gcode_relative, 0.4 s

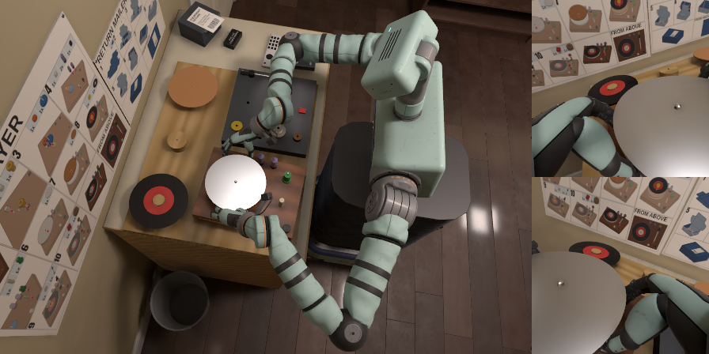R 507 103 90, -1 50 -87, 100 -3 -3, 56, tips 9 7 105, 18 76 106, 5 75 105. L 496 262 91, 5 -49 -87, -99 -14 2, 63, tips 8 -2 104, 16 -78 105, 3 -78 105. Base. Camera 393 569 1095, 2 -39 -92, -99 -16 4

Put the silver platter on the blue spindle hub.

T1 G91 G1 X0.1 Y-3.7 Z-13.2 A0.0 B0.1 C0.3 S61.7
T1 M100 (thumb) -0.1 -0.9 0.4
T1 M100 (index) 0.2 1.1 -0.1
T1 M100 (middle) 0.1 1.2 -0.2
T2 G91 G1 X-0.1 Y4.4 Z-14.0 A0.0 B0.0 C0.0 S62.4
